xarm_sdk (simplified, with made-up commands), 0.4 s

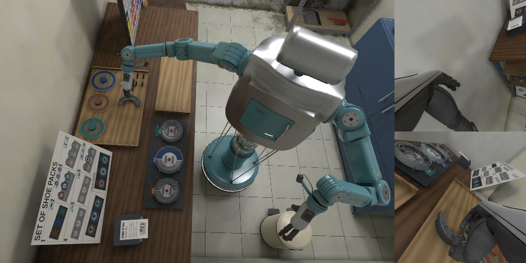R 231 -687 58, 0 0 -100, 95 31 0, 8, tips 18 30 106, 18 64 108, 7 43 74. L 445 251 270, 0 0 -100, -100 0 0, 96, tips 15 12 123, 21 -106 124, 4 -106 125. Base. Camera 724 -82 1176, -40 -14 -90, -52 85 9
right.set_servo_cartesian([230.9, -687.0, 58.3, 179.9, -0.1, 108.2])
right.set_gripper_position(72)
right.move_thumb(17.5, 30.3, 106.0)
right.move_index(17.7, 63.5, 107.9)
right.move_middle(6.6, 43.4, 74.3)
left.set_servo_cartesian([445.3, 251.2, 269.9, 180.0, 0.0, -90.0])
left.set_gripper_position(850)
left.move_thumb(15.2, 12.0, 123.1)
left.move_index(21.2, -105.7, 124.2)
left.move_middle(4.1, -106.2, 125.3)
base.move(0.0, 0.0, 0.0)

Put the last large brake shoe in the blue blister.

right.set_servo_cartesian([230.7, -685.6, 36.3, 180.0, -0.1, 108.2])
right.set_gripper_position(75)
right.move_thumb(17.5, 30.5, 106.0)
right.move_index(17.7, 63.3, 107.9)
right.move_middle(6.6, 43.5, 74.5)
base.move(0.0, -0.1, 0.0)
